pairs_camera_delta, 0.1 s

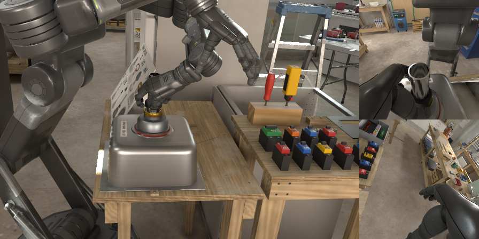R 97 -100 782, -8 91 41, 95 19 -25, 96, tips 15 -12 123, 21 106 124, 4 106 125, -13 107 122, -28 104 102. L -78 -56 1099, -23 55 80, 94 -8 32, 58, tips 15 -10 124, 24 -83 125, 6 -83 125, -9 -40 65, -22 -40 57. Base. Camera 623, 7 -91 -41

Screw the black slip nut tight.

R: position x=+0 y=+0 z=+0 rotation rx=-0.1 ry=+0.0 rz=+0.0 | L: position x=+2 y=+0 z=+1 rotation rx=+1.5 ry=-23.6 rz=-10.8 grip=+1 thumb thumb_x=+0 thumb_y=+0 thumb_z=+0 index index_x=+0 index_y=+0 index_z=+0 middle middle_x=+0 middle_y=+0 middle_z=+0 ring ring_x=+0 ring_y=+0 ring_z=+0 little little_x=+0 little_y=+0 little_z=+2 | base forward=+0 left=+0 turn_left=+0.0
